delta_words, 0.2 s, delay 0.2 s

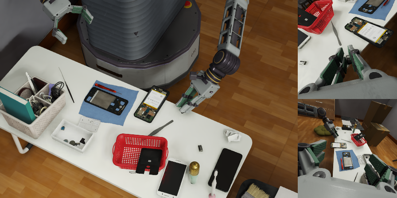R -294 1295 1216, 65 47 -60, -70 6 -72, 112. L 82 1528 1043, -64 70 -33, -46 0 89, 15. Camera 1558, -3 82 58, 100 3 0

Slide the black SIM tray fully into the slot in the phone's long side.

R right 0 tipaway 0 L right 1 away 2 tipaway 0 close 3
